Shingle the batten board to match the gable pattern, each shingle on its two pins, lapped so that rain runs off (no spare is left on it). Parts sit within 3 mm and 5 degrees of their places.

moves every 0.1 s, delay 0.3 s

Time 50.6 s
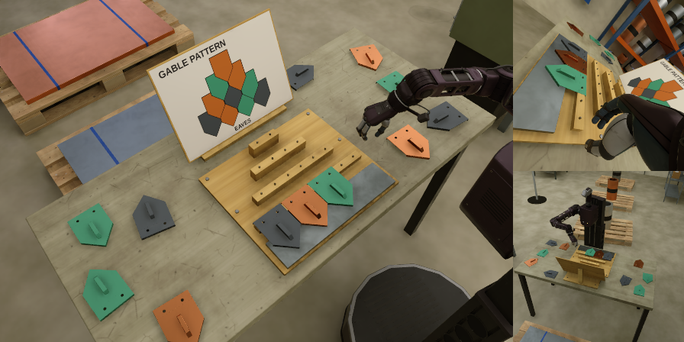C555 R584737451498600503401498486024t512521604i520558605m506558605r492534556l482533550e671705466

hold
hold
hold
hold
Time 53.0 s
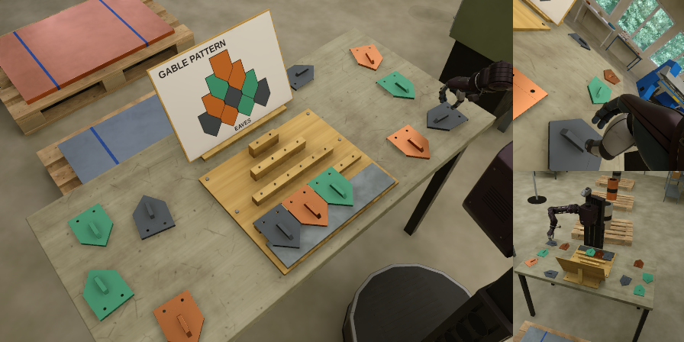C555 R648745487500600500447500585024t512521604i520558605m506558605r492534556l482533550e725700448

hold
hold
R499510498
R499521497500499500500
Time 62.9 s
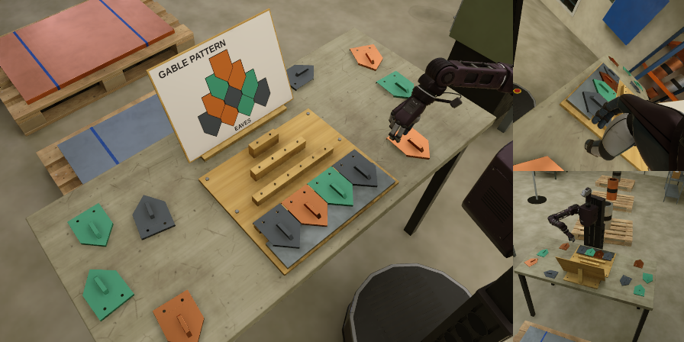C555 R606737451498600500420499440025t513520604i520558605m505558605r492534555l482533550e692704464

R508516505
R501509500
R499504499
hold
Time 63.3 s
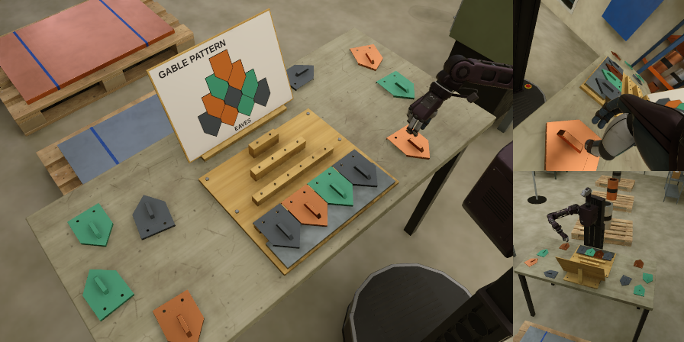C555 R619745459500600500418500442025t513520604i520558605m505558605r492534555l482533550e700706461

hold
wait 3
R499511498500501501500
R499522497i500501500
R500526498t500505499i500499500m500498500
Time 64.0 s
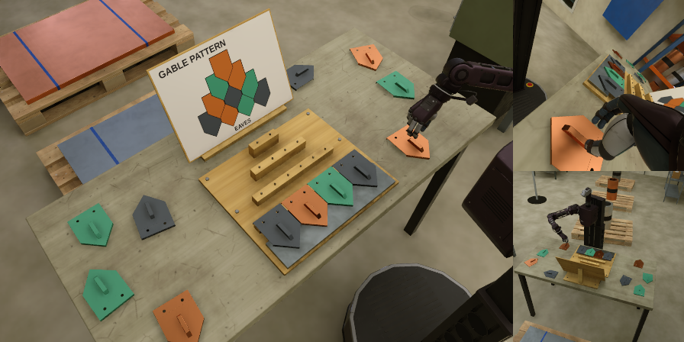C555 R618746459500600500418500442025t513520604i520558605m505558605r492534555l482533550e700707461

R500524499t500504500i500497500m500496500e500507497
R499517499i500499500m500499500
R499510499i500498500m500498500
Rt500504499i500498499m500498499
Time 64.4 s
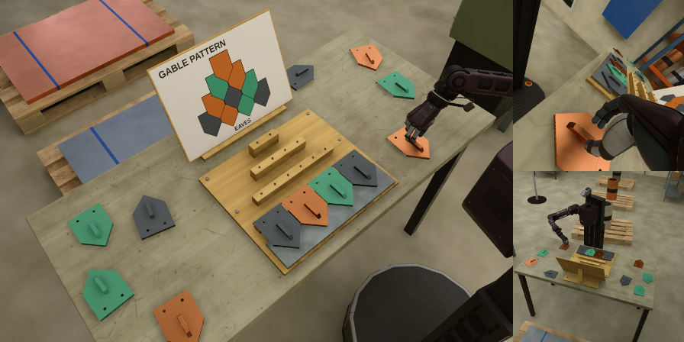C555 R618754459499600500418499443023t513522604i520558605m505558605r492534555l482533550e700711459

R500502499t500499500i500501500m500501500
Rt500504499i500499500m500499500r500500499
Rt501509498i500497499m500497499r500500497l500500498
Rt502514496i499493499m499493498
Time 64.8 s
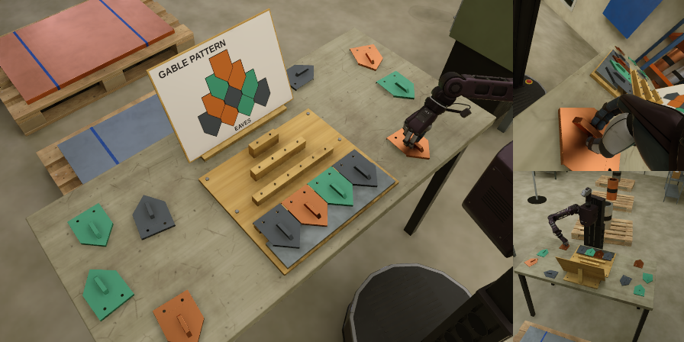C555 R618757459499600500418499443017t513525604i520555605m505555604r492534555l482533550e700711459

hold
R500500499t501510497i499495499m500495499r500500498l501500498
R500496499r500500498
R500489499t501511497i500495499m500495499r500500498l501500498
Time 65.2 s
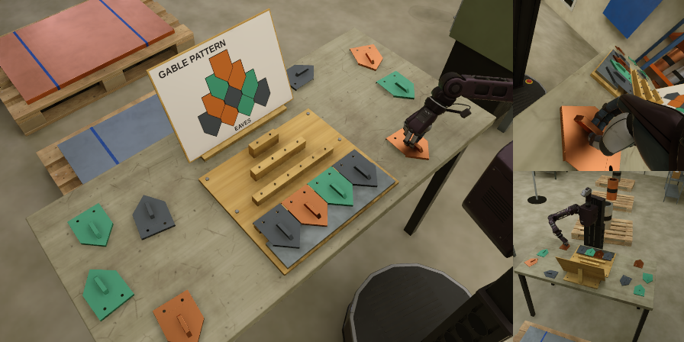C555 R618758459499600500418499443009t513531603i519552604m505552604r492534553l482533548e700711459

R499478500t501511496i500494498m500494498r500500498l500500498
R499470499r500500498
R499463499t501511496i499493498m499493497r500500498l500500498
R500461499
R500467499e501478506
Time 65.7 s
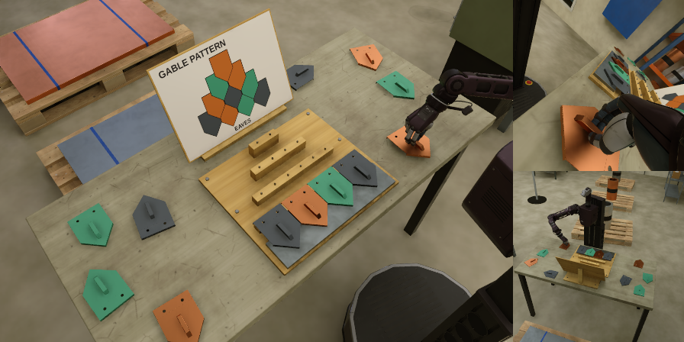C555 R618752459499600500418499443008t513532603i520552605m506552605r492534550l483533545e700708460

R500476499t501512496r500501499l500501499e501479505
R499487499e501486503
R499495499
hold
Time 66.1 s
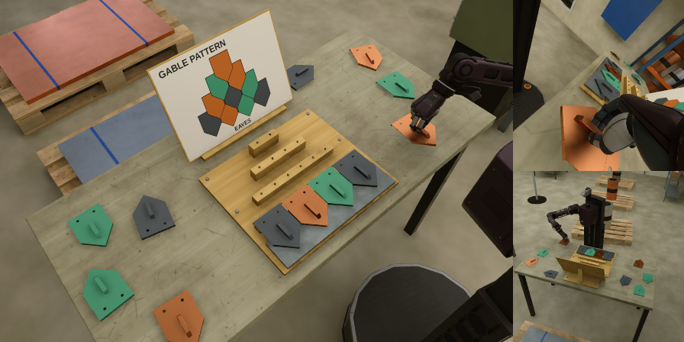C555 R619738459499600500418500443008t513531603i520551605m505551604r492534549l482533544e701700462

Rr500501499l500501500
hold
B501501503
B503502510
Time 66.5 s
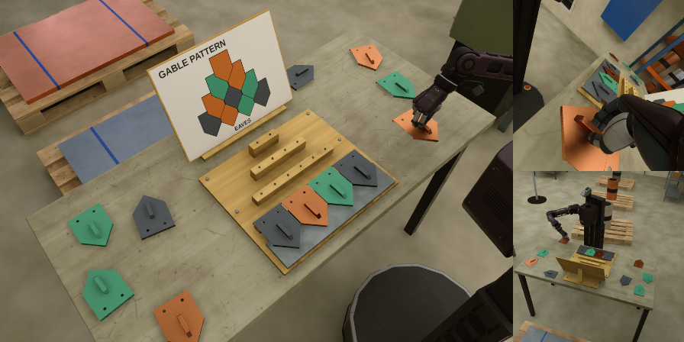C555 R618736459499600500418499443008t513531603i520551605m505551604r492535548l482534543e701699463

B507504522
B511507534
B514509544
B517511553
R499500499 B519512561
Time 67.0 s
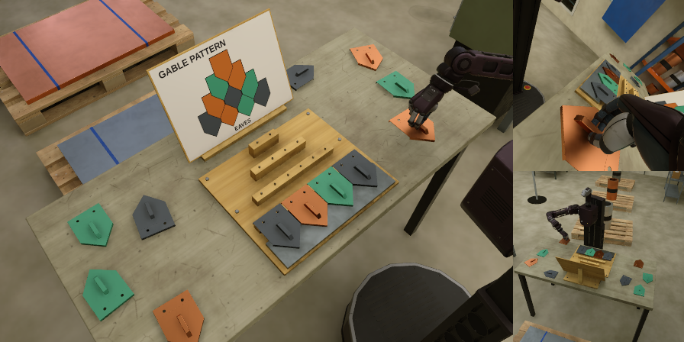C555 R612736459499600500421499439008t513531603i520551605m505551604r492536547l482535543e691699468

B521514569
B523516574
B524517577
B524517579
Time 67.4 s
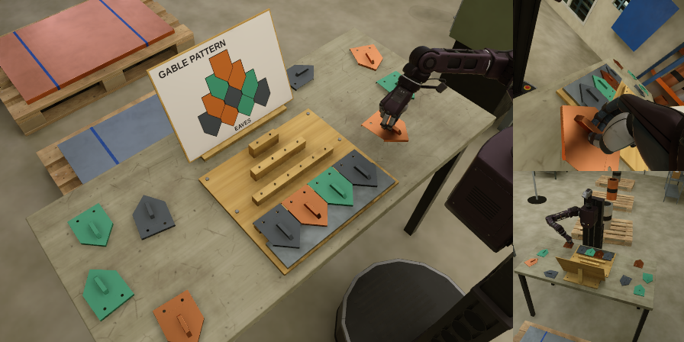C555 R584736456499600500434499425008t513531603i520551605m505551604r492536547l482535543e663699479

B524516578
B524515576
B522515571
B520514566
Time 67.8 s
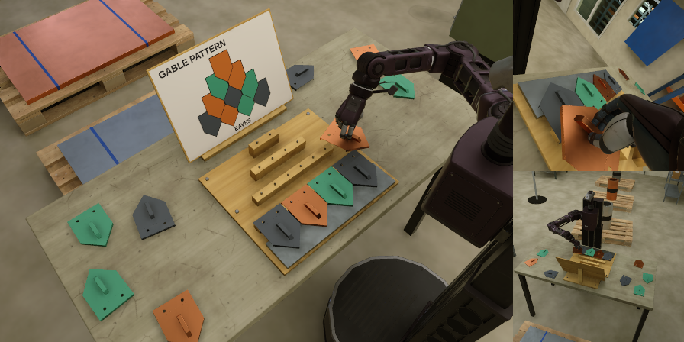C555 R556736447500600500451499413008t513531603i520551605m505551604r492536547l482535543e623699486

B518512558
B516510550
B513508540
B510506530
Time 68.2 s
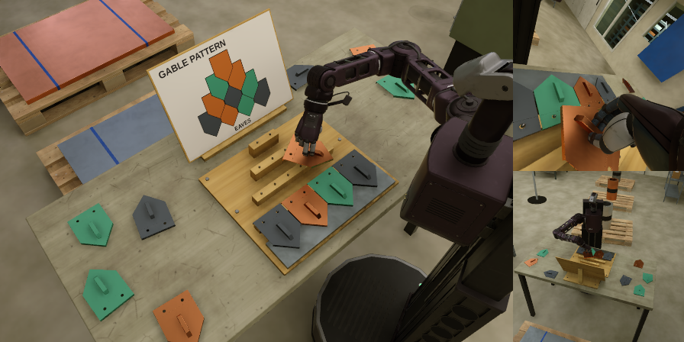C555 R527736430500600500472500404008t513531603i520551605m505551604r492536547l482535543e588699485

B506503518
hold
hold
hold
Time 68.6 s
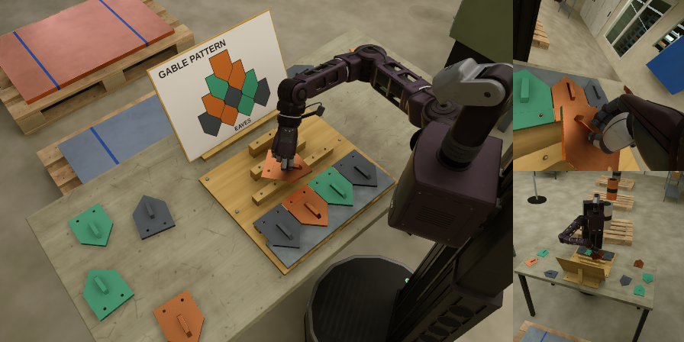C555 R517736422500600499481499402008t513531603i520551605m505551604r492536547l482535543e573699482

hold
Rt500512495i499493498r499501499
hold
hold
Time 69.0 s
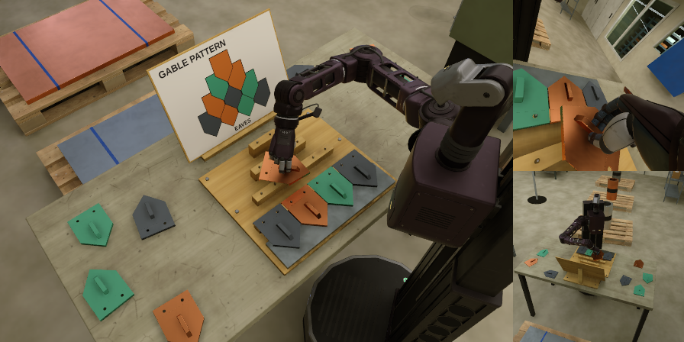C555 R517736421500600499481499402008t513531603i520551605m505551604r492536547l482535543e572699482

R499499494500505500500
R498499488500512501500
R496500480500520501500
R495501475500526501500
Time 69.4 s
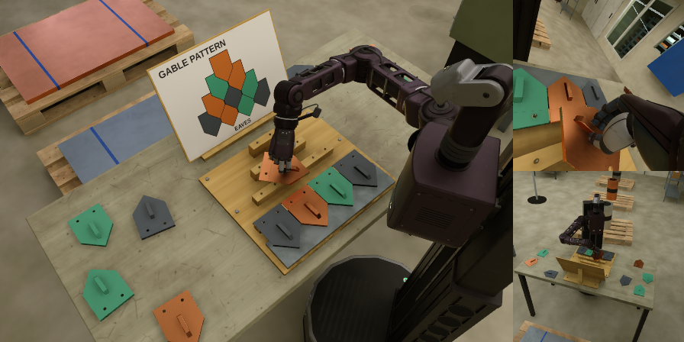C555 R516736421500600499479499402007t512531603i520551605m504551604r491536547l482535543e572699482

R494504470500531502500
R493508468500533502500
R495514472500527502500
R496518480500519502500
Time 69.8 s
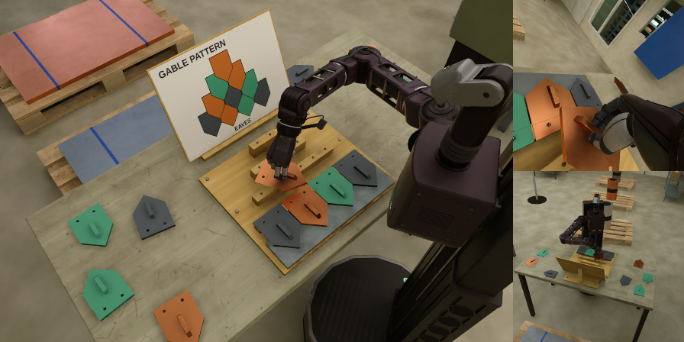C555 R514737413499600500452499412007t512531603i520551605m504551604r491536547l482535543e570700480

R498516490500511501500
R500511496
hold
R500502499
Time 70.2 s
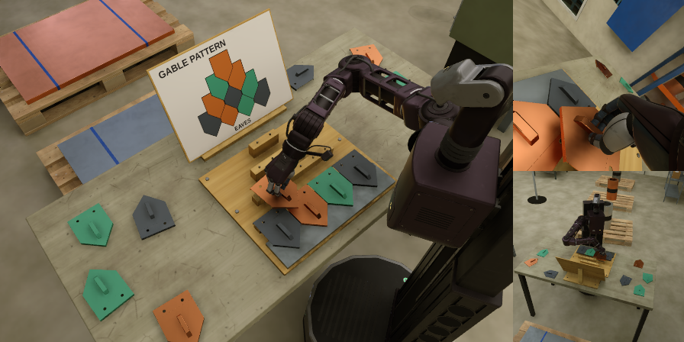C555 R512743404497600501425498433007t512531603i520551605m504551604r491536547l482535543e565706476

hold
hold
hold
R502503499499502501500
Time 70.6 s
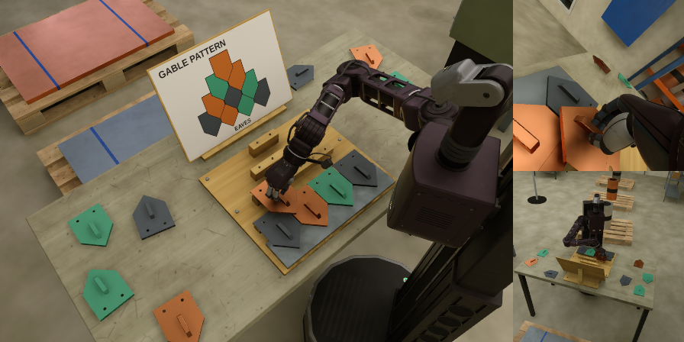C555 R512745403496600501424498435007t512531603i520551605m504551604r491536547l482535543e565707476

R503507499498504501500
R502509499
R501508499
R500507499500500501500
R500505499
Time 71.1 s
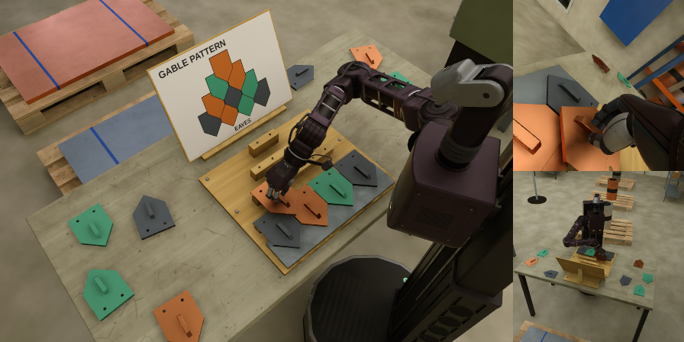C555 R513747403496600499422496437007t512531603i520551605m504551604r491536547l482535543e567709476

R500503499
R500502499
hold
hold
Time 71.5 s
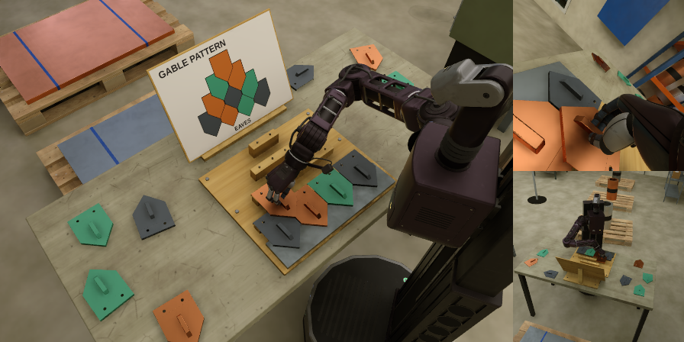C555 R512750403495600499422495438007t512531603i520551605m504551604r491536547l482535543e568711476

hold
Rt501506498i499496499m500497499
Rt500501500i500499500m500499500
R500500499t500498500i500502500m500502500
R501498499
R501493499
R500486499
R500487499
Rt500498500r500500501l500499502
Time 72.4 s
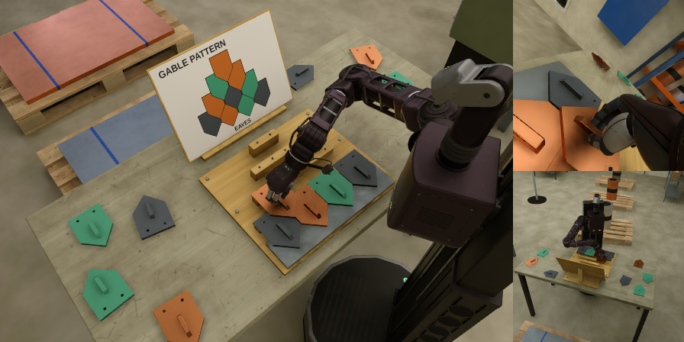C555 R513749403495600499422495438012t512529603i520553605m505553605r491536547l482535543e568710476

R500498499t500497501r500498505l500499503
Rt500496501i500501500r500499504l501498503
Rr500498506l501499504
R500498499t500494501i500505501m501505501
